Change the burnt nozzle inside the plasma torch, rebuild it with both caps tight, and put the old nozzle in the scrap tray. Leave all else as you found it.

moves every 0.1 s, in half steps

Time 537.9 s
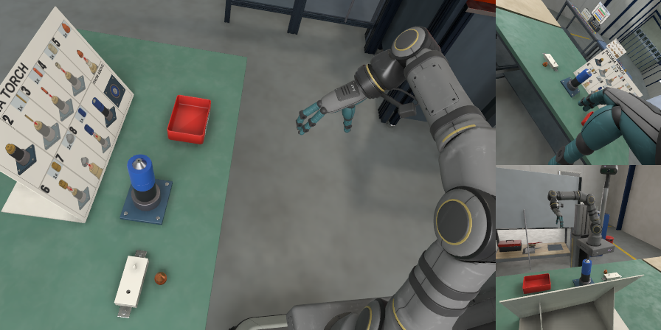C555 R557638368500600500401500488081t513490603i518589604m503590605e586594296

R497500500
R497494500
R497480500e500482500
R497464500e500464500
R497456500e500452500
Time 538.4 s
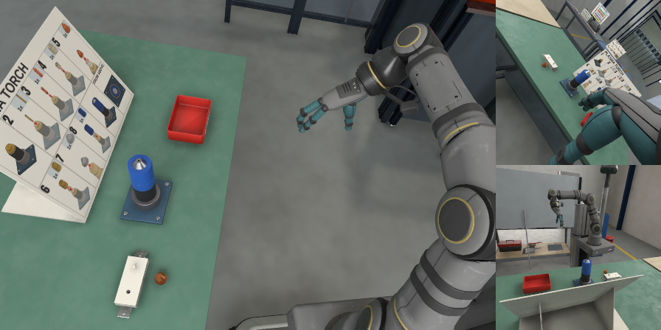C555 R557635368500600500401500488081t513490603i518589604m503590605e586592296

R497462500e500458500
R497476500e500474500
hold
hold
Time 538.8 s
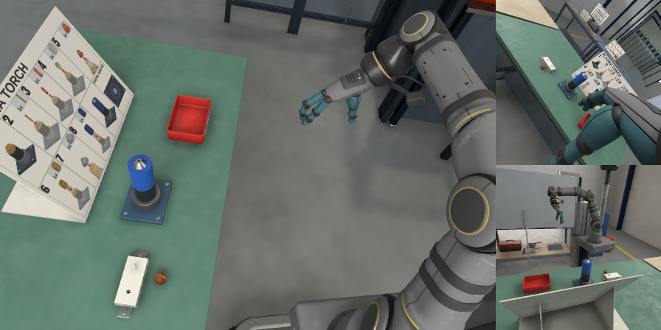C555 R557631368500600500401500488081t513490603i518589604m503590605e586587296

hold
B500499499
B501492496
B504479489
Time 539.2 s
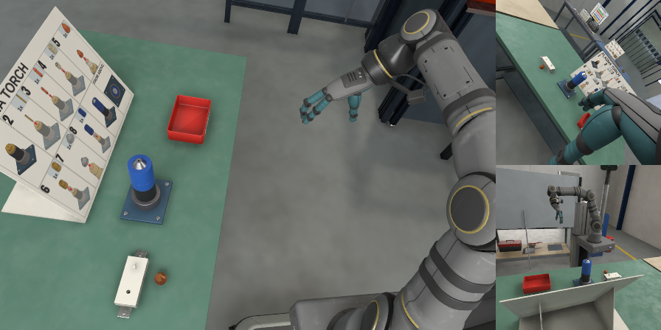C555 R558630370500600500401500489081t513490603i518589604m503590605e585587297

B506465482
R496502508 B507454476
B508445471
B509440468
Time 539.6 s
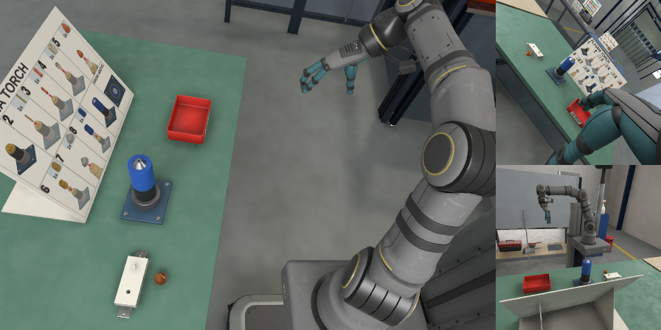C555 R560630392500600500400500497081t513490603i518589604m503590605e582587316

B510438467
B509440468
B508446471
B507455476
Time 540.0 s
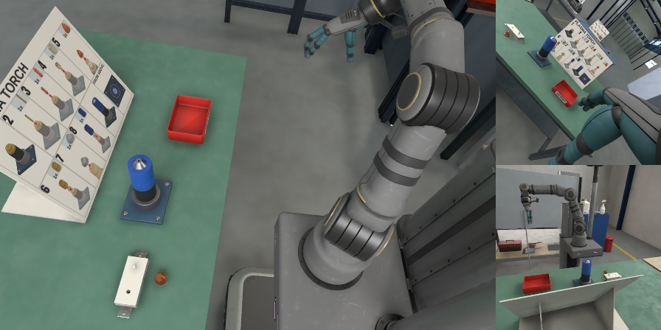C555 R564631420500600500400500506081t513490603i518589604m503590605e580587341

B506466482
B504479489
hold
hold
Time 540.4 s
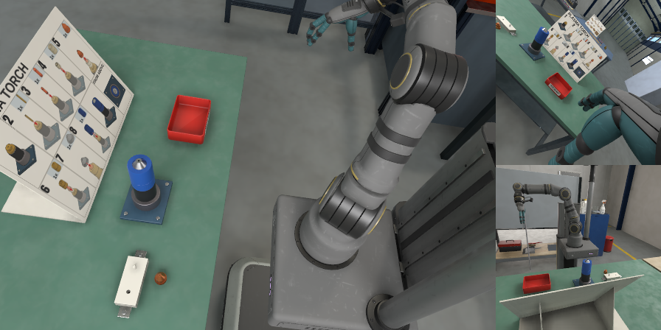C555 R566631428500600500400500508081t513490603i518589604m503590605e579587351

hold
hold
hold
hold
hold
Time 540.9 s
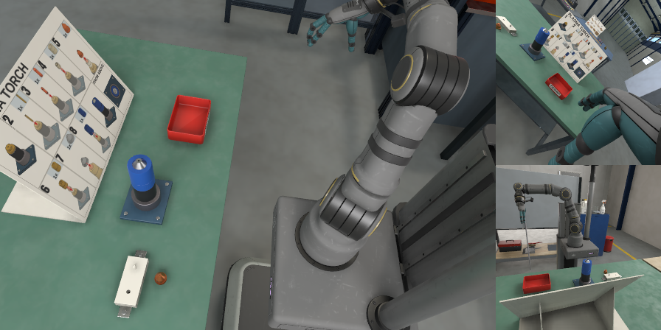C555 R566630427500600500400500508081t513490603i518589604m503590605e579587351

E505505
E526522
E553546
E574564
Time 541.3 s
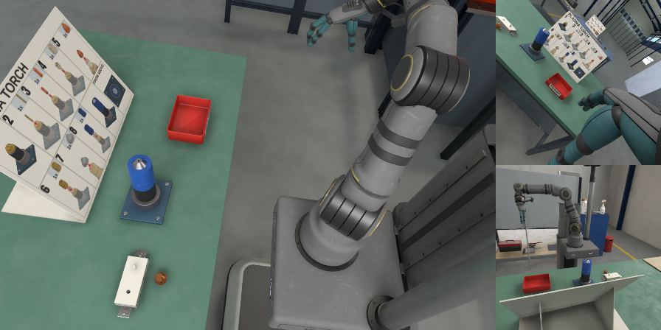C555 R566630427500600500400500508081t513490603i518589604m503590605e579587351

E575565
E554547
hold
hold
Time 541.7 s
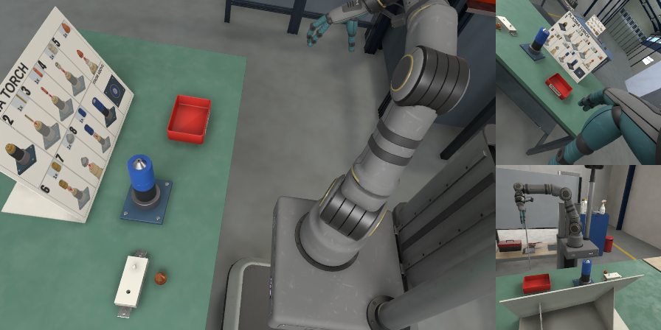C555 R566630427500600500400500508081t513490603i518589604m503590605e579587351

hold
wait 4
R496500500
R490502498495502498500
R480504497489506497500
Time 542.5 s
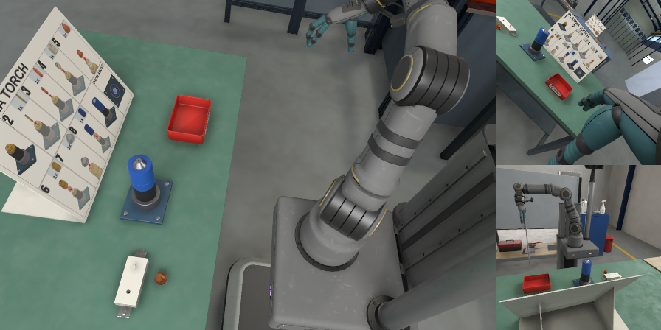C555 R566631427500600499400500509081t513490603i518589604m503590605e579587351

R468508494481510494500
R455512491476514492500
R442516487468516490500
R431518484463520485500
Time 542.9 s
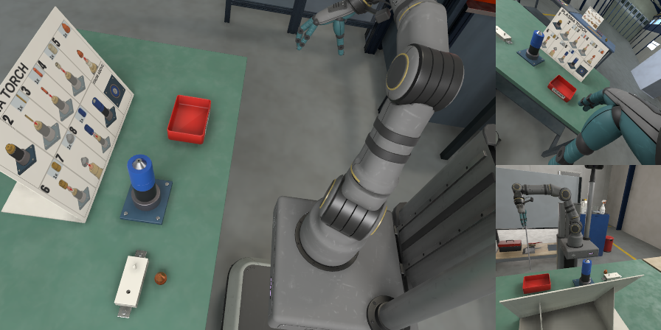C555 R559633425504599484402507516081t513490603i518589604m503590605e578587353

R422520479458526479500e471506522
R411522476455530474500e464506523
R401524470454536467500e458506524
R391526463453540461500e455508523
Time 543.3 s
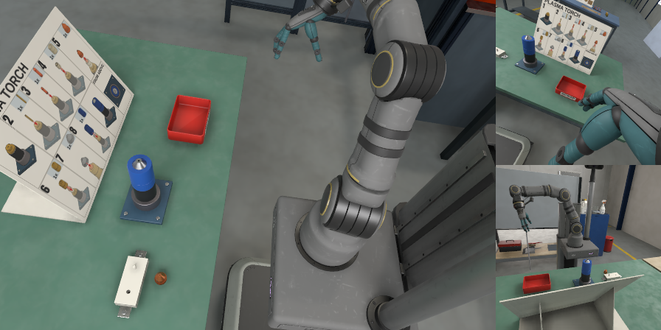C555 R547636420513591462407524527081t513490603i518589604m503590605e573588356

R384526458456544453500e449508519
R379528452461548446500e442510518
R375530445467552440500e437510512
R372534439476556436500e431512506
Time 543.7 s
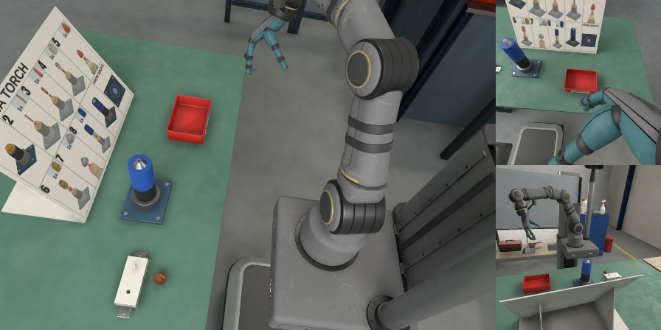C555 R526640411524572435431560541081t513490603i518589604m503590605e564590359

R372534433486558433500e428512499
R371536427499560431500e424512492
R374538421510562432500e423512481
R379538416523564435500e423512472
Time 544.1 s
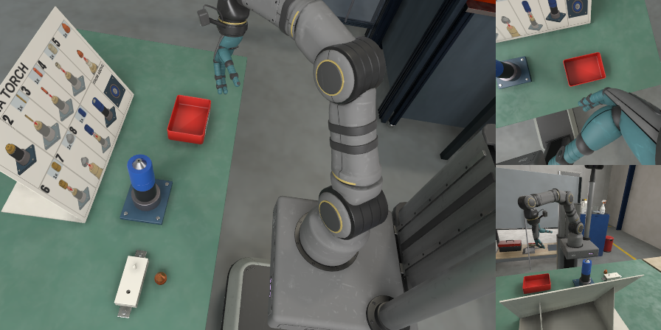C555 R505646398526561425476579556081t513490603i518589604m503590605e552592359

R384536413533564438500e424512465
R390534412543562444500e427512459
R398532411552558453500e432512450
R407530410559556461500e438512444
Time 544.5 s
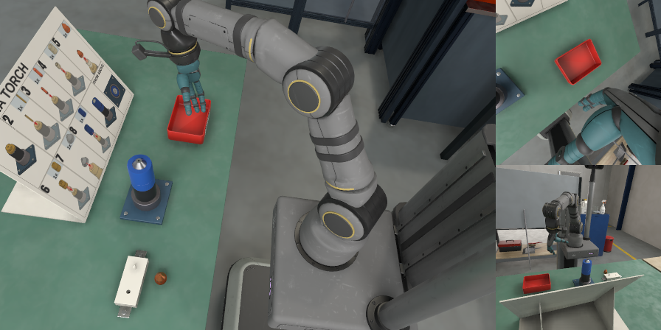C555 R487652384522571433522563574081t513490603i518589604m503590605e540594352

R414524411564552472500e444512439
R422518414564548481500e450512438
R430512417566544489500
R439508421563540497500
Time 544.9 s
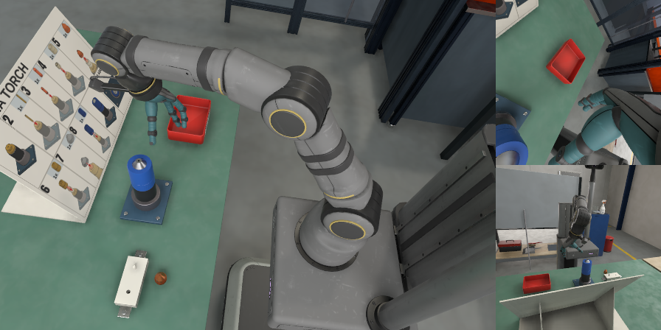C555 R475656371516589457549530582081t513490603i518589604m503590605e531596342

R447504426560534503500
R456500431556530508500
R462498439548524511500
R468496447542520512500
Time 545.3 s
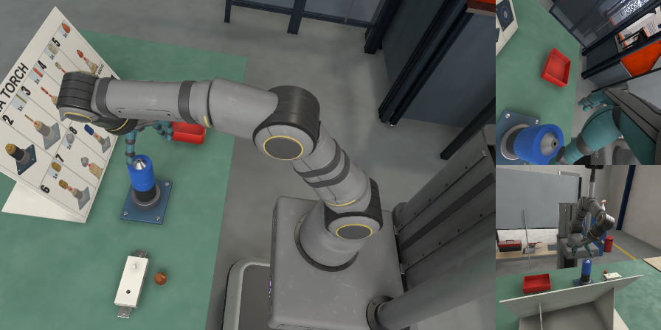C555 R467656360507599485561508579081t513490603i518589604m503590605e527598333

R475494456533516512500
R483496466525512510500
R488496477517508507500
R494498488
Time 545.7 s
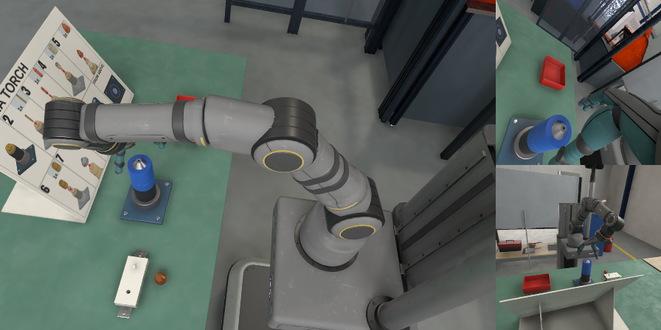C555 R464656355501600499566500575081t513490603i518589604m503590605e526598329

R497498495504502503500
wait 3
R499500503
hold
R499504503500504500500t500506501i500494501m500494500
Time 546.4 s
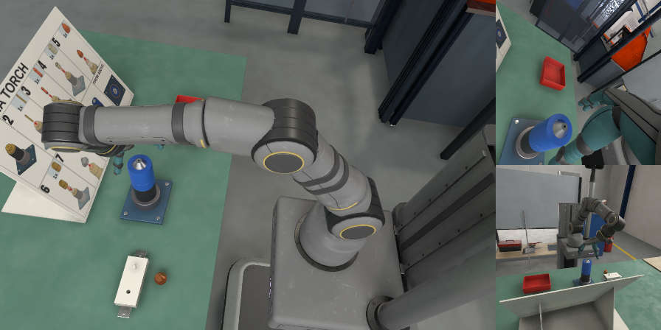C555 R464656355500600500567500574081t513490603i518589604m503590605e526598328

R498508505502512499500t500510501i500490501m500489500
R498516505502528499500t500511503i500493502m500495500
R496526506500544500500t500502500i500499500
R497538504500560500500t500502500i500498500m500497500
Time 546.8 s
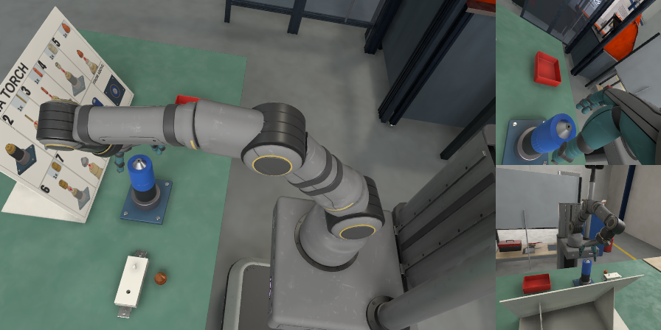C555 R464659355500600500578500562071t513499605i518581606m503583605e523601329

R497548504500570500500t500511500i500492500m500494500
R499548503500572500500t500499499i500500499m500498500
R501544502500568500500t500502500i500499500m500498500
R501532502500556500500t500510500i500493500m500495500
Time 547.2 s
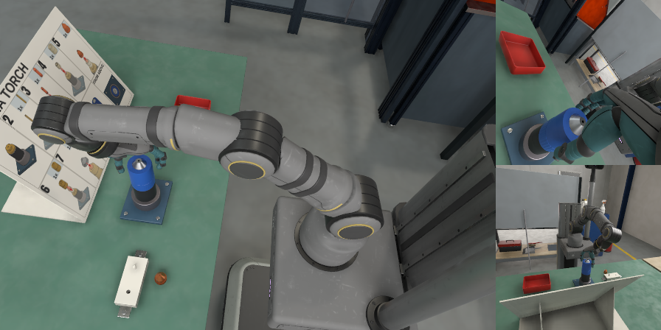C555 R463666355500600501596500527064t513502605i518578606m503579605e516610332

R501522502500542500500t500500499i500498500m500497500
R501514502500526500500t500501499i500497499m500495500
Rt500500499i500498499m500495500
Rt500504500i500496500
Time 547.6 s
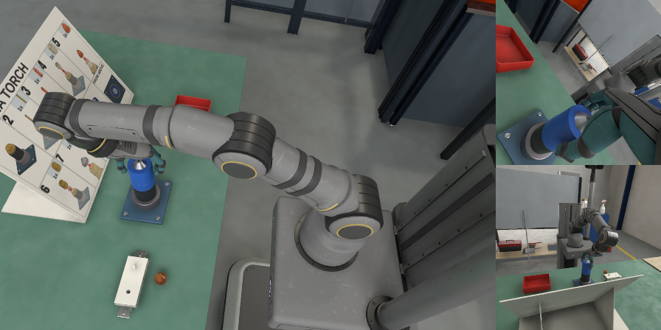C555 R463669355500600501599500512053t513506604i518572605m504572605e514613334

Rt500505500i500494500m500495500
Rt500505500i500495500m500495500
Rt500499500i500499500m500495500
R500498500500496500500t500504500i500497500m500499500
R498498501500488500500t501518498i500489499m500495499
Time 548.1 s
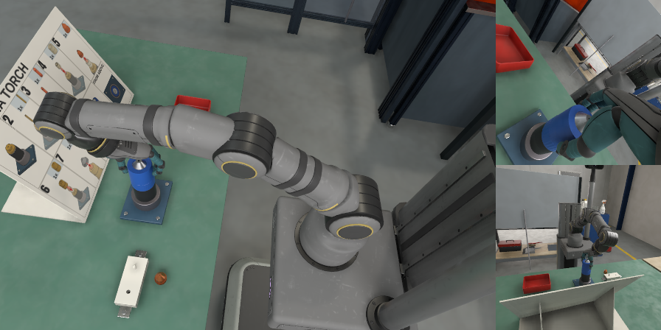C555 R464669355500600501599500513049t513508605i518570605m503568606e514613334

R498498501500478500500t502531493i499480497m500491498
R500500500500468500500t503536490i499476495m500488497
R501498502498460501500t502534490
R501498502500454500500t500535489i500474494m501486496
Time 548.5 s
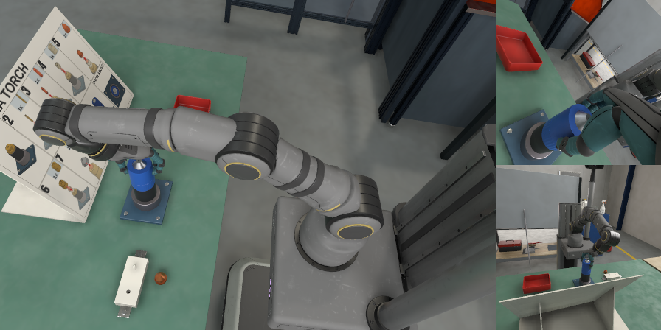C555 R463669355500600500596500527044t517511605i517569605m502568605e515611332

R501498502500450500500m502487497
R499498503500450500500t496535489
R499498503500448500500
R499498503500448500500t495535489
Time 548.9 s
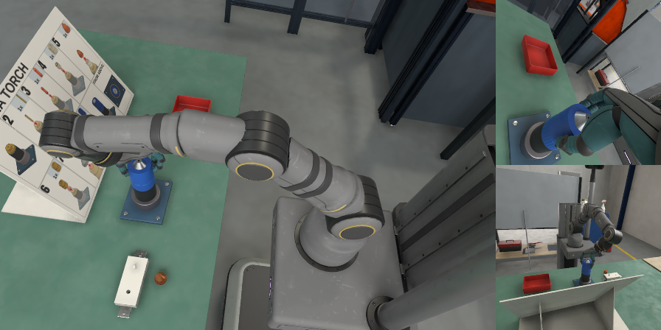C555 R463669355500600500585500552044t517512605i518569605m502567605e518606329

R499500503500452500500
R499500503500456500500
R501500502500466500500
hold
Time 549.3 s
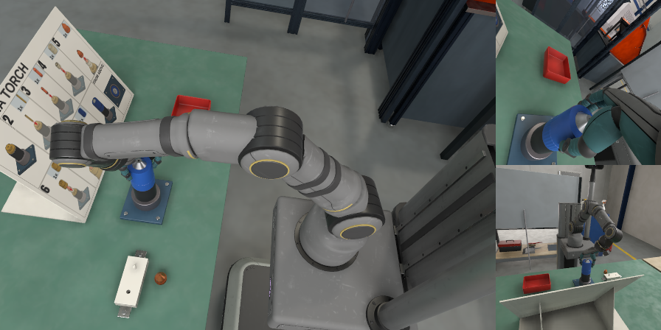C555 R463669356500600500570500572044t511511604i519568605m503568605e522602327

hold
hold
hold
R500500500500480500500t503533491i498478495
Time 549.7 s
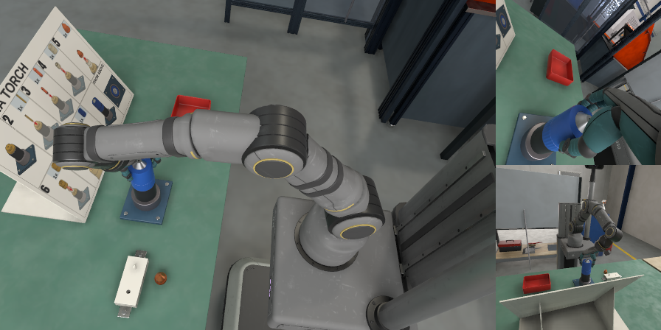C555 R463669356500600500567500575044t511511604i519568605m503568605e523601327

R500500500500454500500t502530492i498480496m501488497
R500498500500416500500t502527494i498482497m501489498
R501498502500384500500t502525495i499483497m501490498
R501498502500364500500t502524495i499484497
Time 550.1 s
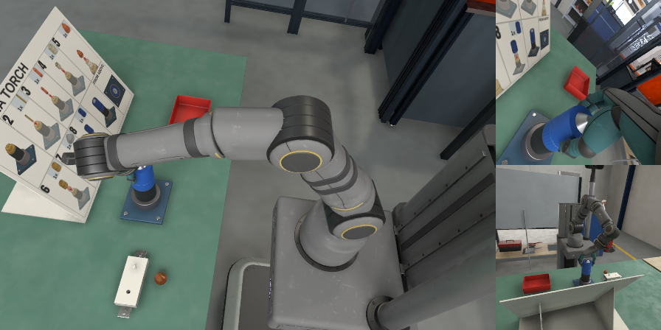C555 R463669356500600500534500594045t511510604i518568605m504568606e530595326

R502500499500354500500t502523496i499485498m500491498
R502500499500352500500
R502500499500354500500t502523496i499486498m500492498
R502498499500370500500t502522496i499486498
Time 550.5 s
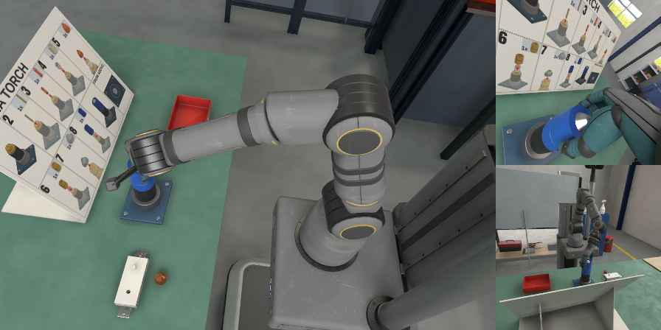C555 R463669355500600500445500584045t512510604i518568605m503568605e547586329

R502500499500390500500
R502500499500404500500
R501500502500414500500
R501500502500420500500t501520497
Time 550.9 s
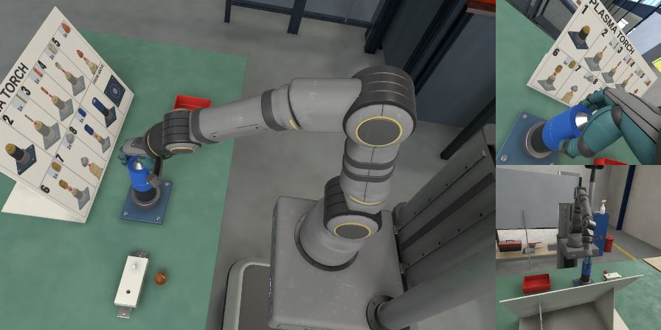C555 R464669355501600500409501542045t512511604i518569605m503569605e555584332

R499500503500424500500
R499500503500426500500e499504534
R499500503498418501500
R499498503496406500500
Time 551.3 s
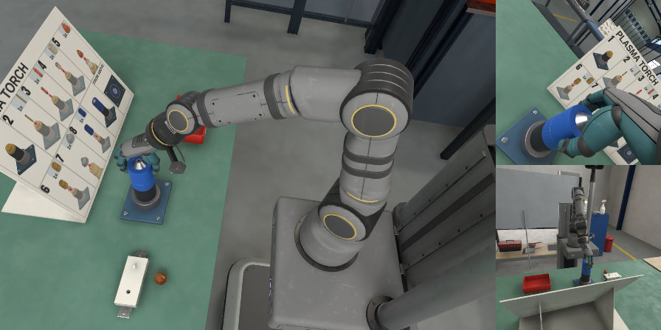C555 R464669355501600502400501500045t513511605i518569605m503568605e555584336

R498498501496392500500
R498498501496376500500
R498498501496364500500
R498498501496356500500
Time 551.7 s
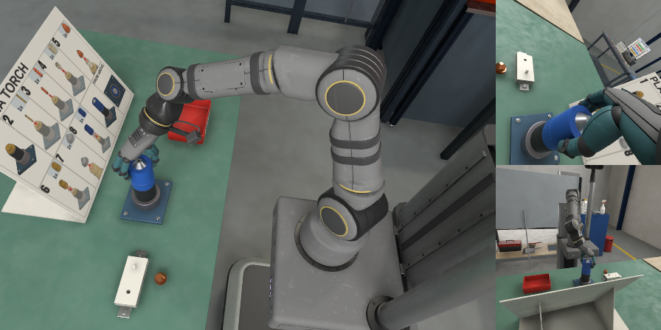C555 R463668355501600502423502436045t513510605i518568605m503568605e549588347

R498498501496352500500
R499498503497352499500
R499500503497352499500
R499500503499352498500
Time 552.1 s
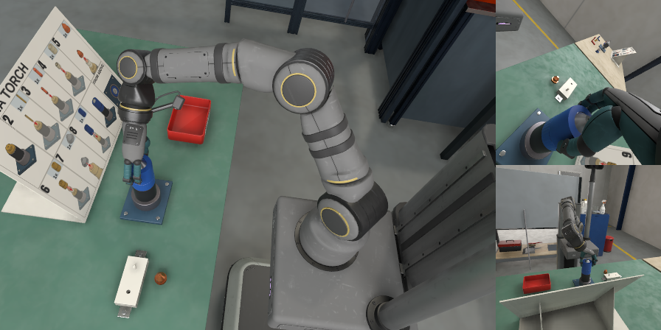C555 R463668355499600501497501400045t513510605i518568605m503567605e536600359

R499500503499356498500
R499500503499378498500
R499500503499412498500t500516498i499490499m501495499
R499500503501476497500t500506500i499497500m500498500
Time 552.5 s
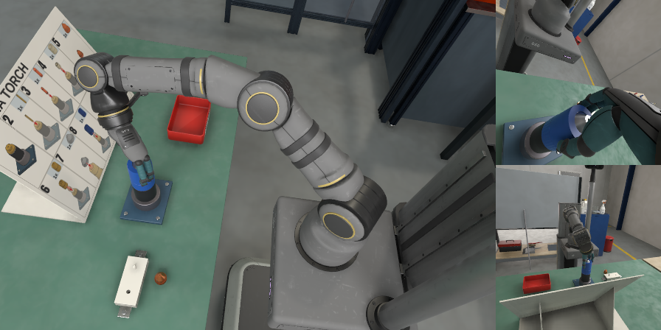C555 R463668355499600500558501418046t513510605i518568605m503568605e523613359

R498500501501540497500t500499500i500501500m500501500
R498500501500598500500t500498500i500501500m500501500
R500500500500632500500t500498500i500501500m500502500
R501498502498650501500t500498500i500502500m500502500
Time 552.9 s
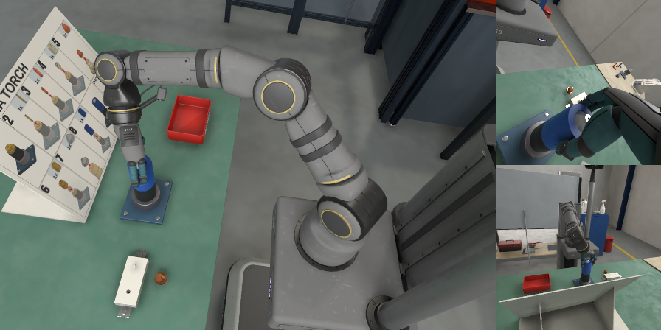C555 R463669355500600501512501401050t513507605i518570606m503570605e529607361

R501496502497658499500t500495500i500505500m500506500
R501498502498662501500i500506500
R501498502498662501500i500504500
R502500504498662501500
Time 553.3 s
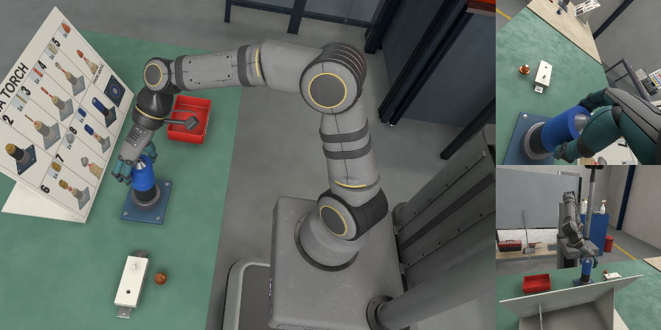C555 R463668355500600501438501421059t513503605i518576606m503575605e545592353

R503500505498658501500
R502498504498636501500i499500500
R501498502499610503500
R498496501501590502500
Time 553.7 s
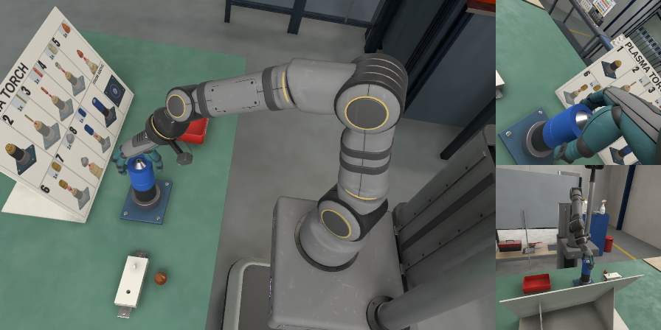C555 R464669356501600500400501495060t513502605i518576606m503575605e554585339

R498498501501580502500
R497496499501576502500e505494461
R497498499499574503500t500501500
R497496499499574503500
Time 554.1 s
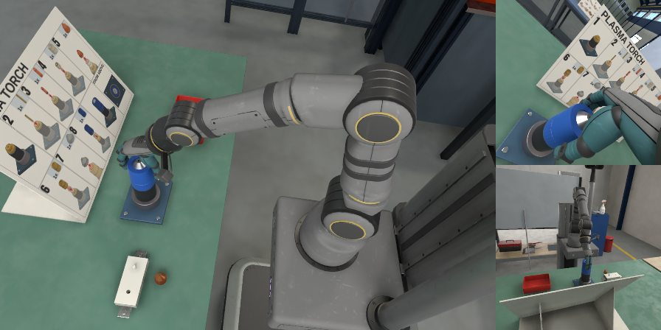C555 R464669355501600499407501537060t513503605i517576606m503575605e555584333

R496496502501576502500
R497496504503590501500
R496498505503616501500
R496498505504638503500
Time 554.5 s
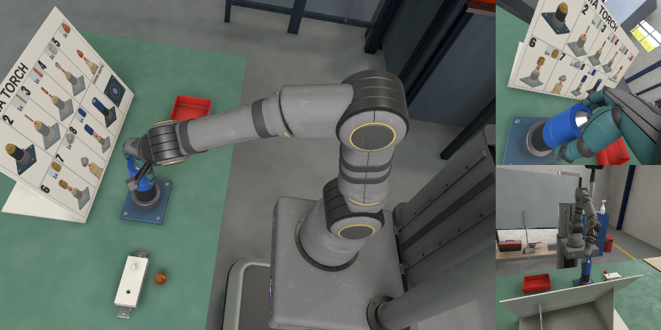C555 R464669355501600499431502573060t513503605i517576606m503575605e552584330

R497498504505652502500e404538466
R498498501504658500500
R499498498502660499500
R501500497502660499500
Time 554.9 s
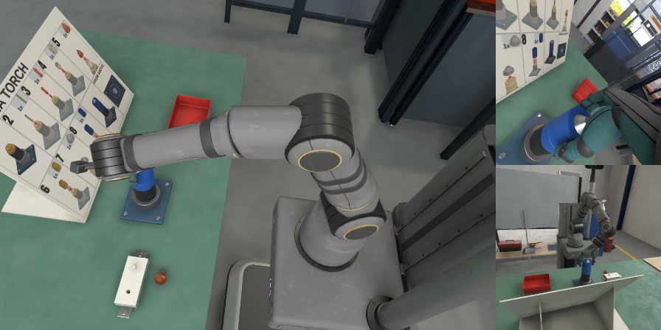C555 R463668356499600500522500597060t513503605i517576606m503575605e536591325

R501502497500660500500
R503504496499650498500t499504500i500496500m500495500
R501504497497634499500
R501502497496602497500i500496500m500495500
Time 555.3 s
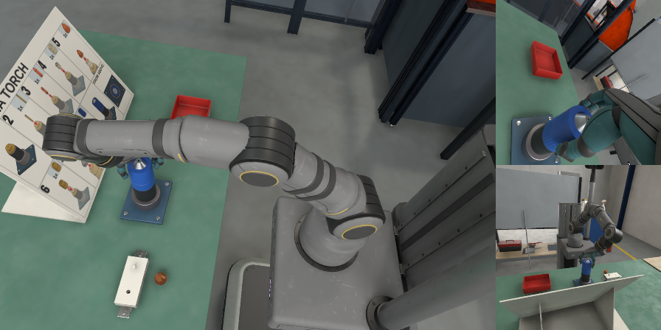C555 R463668356499600501587500550053t512506605i517573606m503571605e519605326

R502502499496562497500t500503500i500496500m500495500
Rt500503500i500496500m500495500
R500500500t500503500i500496500m500499500
Rt500499500i501500500m500501500
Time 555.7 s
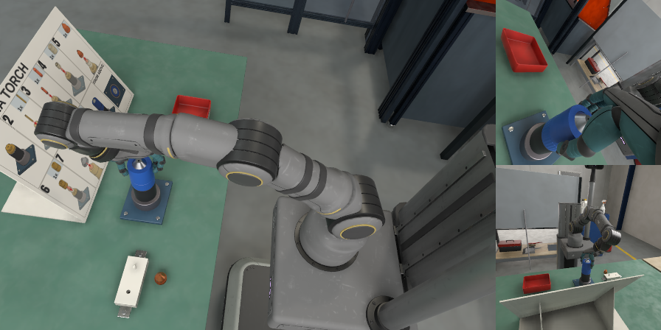C555 R463668355500600500595500533049t512508605i517570606m503569606e515610329

Rt501506500i500496500m500497500
Rt501513499i500492499m500494499
R500500500500494500500t501519497i499487498m500492498
R500500500500466500500
R500500500500432500500t501519497i500486498m501491498
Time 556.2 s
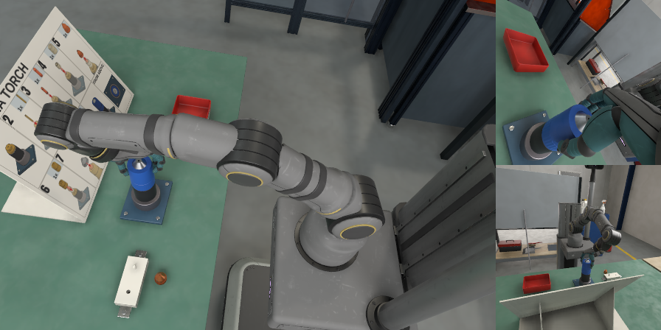C555 R463668355500600500593500537045t513510605i517569605m503568605e516610328

R501498502500392500500
R501498502500366500500
R499498503500350500500
R498498501500344500500
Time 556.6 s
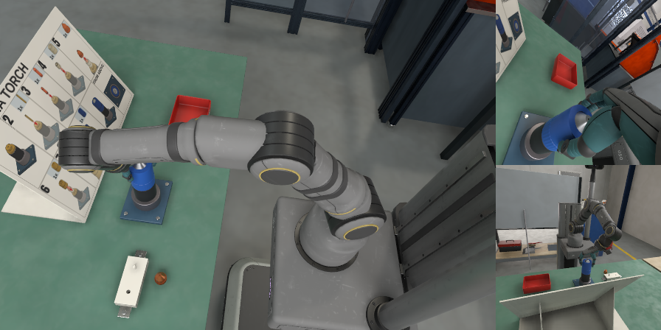C555 R463668356500600500550500587045t512510605i518568605m504567605e527598324

R498498501500342500500
R499498498500340500500
R500500500500340500500
R501500497500346500500
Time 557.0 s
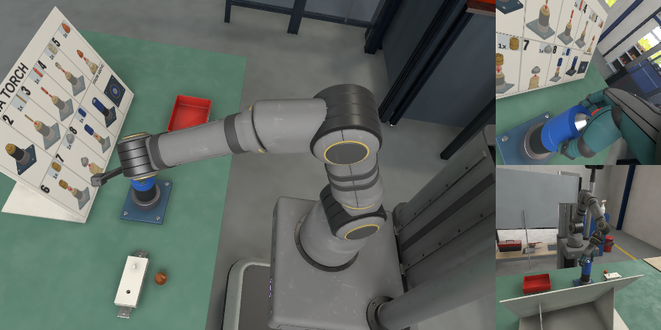C555 R463668356501600500463500593045t512509605i518567605m504567605e545587327

R501500497500368500500
R501500497500394500500
R500500500498414501500
R500500500498424501500
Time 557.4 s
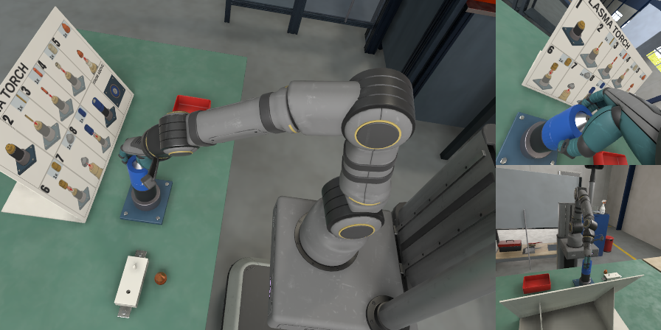C555 R463668355501600500416501554045t512510605i518568605m504568605e555584331

R501500502498428501500
R501500502498428501500e500502531
R500500500498426501500
R498498501498424501500e491506547
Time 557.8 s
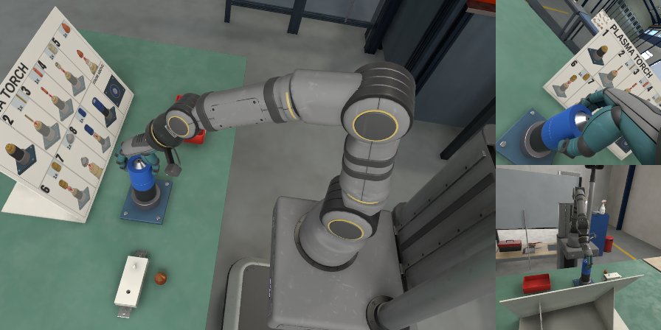C555 R464668356501600502401501511045t513511605i518569605m504568605e555584334

R498498501496408502500
R497498499496384500500
R497498499496362500500
R499498498496348500500
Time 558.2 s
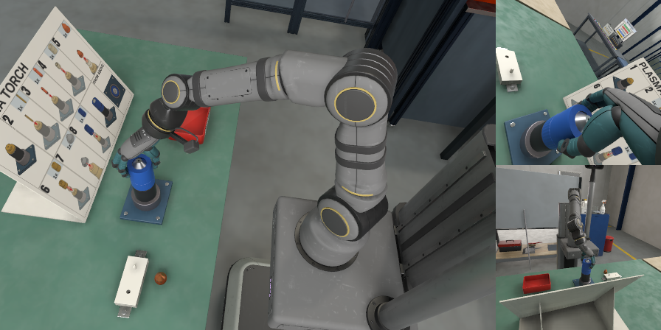C555 R463668355501600503412502452045t513510605i518568605m504568605e551587345

R500498500496344500500
R500498500496342500500
R501498502497342499500
R501498502499342498500
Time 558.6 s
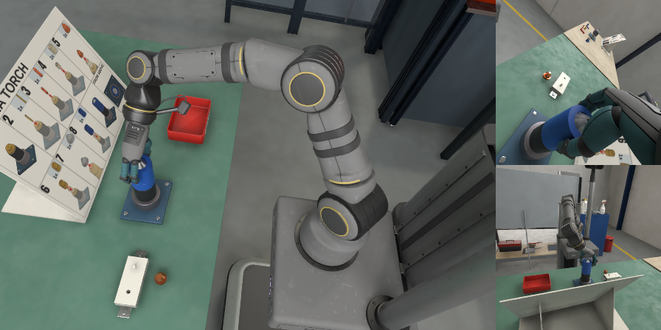C555 R463668355499600501482501402045t513509605i518568605m504567605e537599359

R501500502499352498500
R499500503501366497500t502520497
R499500503501418497500t501510499i499494499m500496499
R499498503501490497500t499500500i500499500m500499500
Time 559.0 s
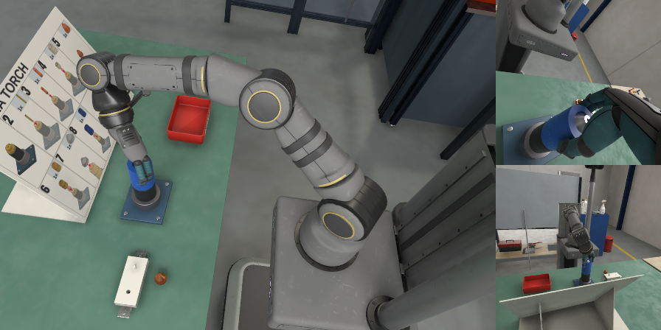C555 R463668355499600500555501416045t513509605i518568605m504567605e522612359

R501498502499562498500t499499500i500501500m500501500
R501498502500614500500t499498500i500501500m500501500
R500498500500644500500t500498500i500502500m500502500
R500498500498658501500t501497500i500502500m500502500
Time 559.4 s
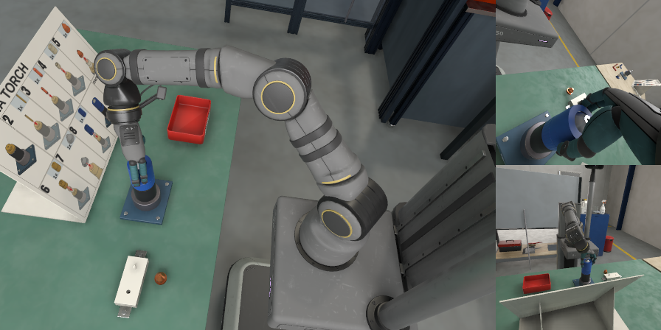C555 R463668355500600501512501401050t512507605i518570605m504569605e531605360

R500498500498662501500t501495500i500506500m500507500
R499500503498664501500i500505500m500506500
R500500504498664501500t500498500m500504500
R501500506498664501500
